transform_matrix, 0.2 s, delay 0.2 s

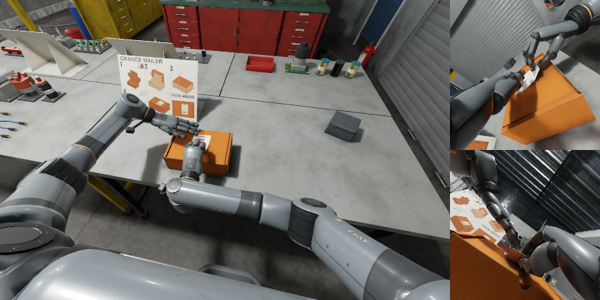R 531 211 111, 82 6 -58, 58 2 82, 0, tips 17 44 122, 24 56 124, 6 57 123, -13 54 120. L 590 317 89, 6 -20 -98, -21 96 -20, 27, tips 58 -103 74, 33 -143 96, 6 -150 106, -21 -141 101. Base. Camera 124 14 654, 61 12 -78, 19 -98 0
right matrix: -0.058 0.576 0.816 0.531 0.998 0.020 0.057 0.211 0.016 0.817 -0.576 0.111; gripper: 0.000; thumb: 0.017 0.044 0.122; index: 0.024 0.056 0.124; middle: 0.006 0.057 0.123; ring: -0.013 0.054 0.120
left matrix: -0.975 -0.214 0.064 0.590 -0.223 0.955 -0.195 0.317 -0.019 -0.205 -0.979 0.089; gripper: 0.027; thumb: 0.058 -0.103 0.074; index: 0.033 -0.143 0.096; middle: 0.006 -0.150 0.106; ring: -0.021 -0.141 0.101
base: 0.000 0.000 0.000

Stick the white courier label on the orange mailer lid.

right matrix: -0.057 0.577 0.815 0.531 0.998 0.021 0.056 0.211 0.015 0.817 -0.577 0.111; thumb: 0.018 0.048 0.121; index: 0.024 0.052 0.122; middle: 0.006 0.055 0.121; ring: -0.013 0.053 0.120
left matrix: -0.975 -0.213 0.065 0.583 -0.222 0.955 -0.199 0.304 -0.019 -0.208 -0.978 0.045; middle: 0.006 -0.153 0.101; ring: -0.021 -0.144 0.097
base: 0.000 0.000 0.001
